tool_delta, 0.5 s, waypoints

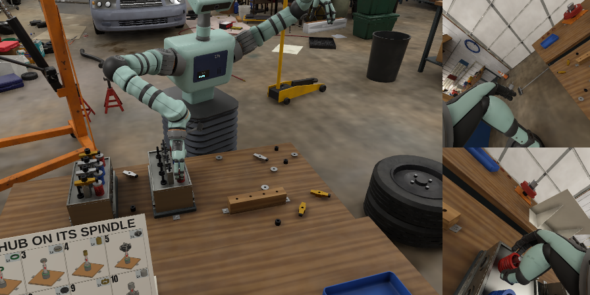R -141 689 936, 0 100 0, -1 0 -100, 38, tips 13 14 105, 18 65 106, 4 64 105. L 405 298 1454, 0 100 0, -57 0 82, 81, tips 13 10 103, 18 -89 104, 3 -90 105. Base. Camera 834, 0 53 85, 100 1 0

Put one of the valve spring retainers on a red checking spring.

R508481457500500508500t500500500i500500500m500499500 L500500500500500500500 B500500500
